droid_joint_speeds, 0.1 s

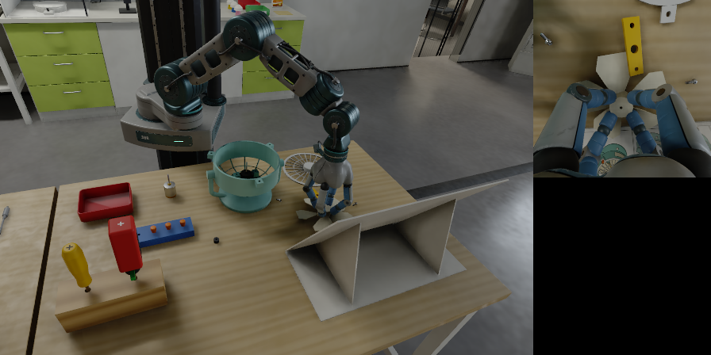R joints -47 -22 44 81 6 50 -2, 374 560 44, 9 4 -100, 41 91 8, 29, tips 0 -25 157, 24 0 157, 0 22 157, -24 0 158. Torso joints 567. Base. Camera 1036 395 654, -78 -1 -62, -7 99 8

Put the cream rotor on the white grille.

[-0.02, -0.38, -0.41, 0.76, 0.57, -0.77, 0.06, 0.91, 0.000, 0.000, 0.000, 0.000, 0.000, 0.000, 0.000, 0.000, 0.000, 0.000, 0.000, 0.000, 0.000, 0.000, 0.000, 0.00]
